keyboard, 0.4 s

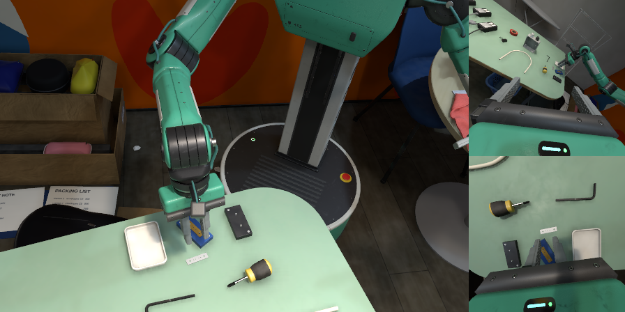R -6 768 453, 12 96 -24, -92 1 -39, 24. L 475 569 479, -88 38 -30, -44 -37 82, 110. Camera 828, 7 76 65, 100 -9 0

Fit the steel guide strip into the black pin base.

R> a2 f1 s3 e16
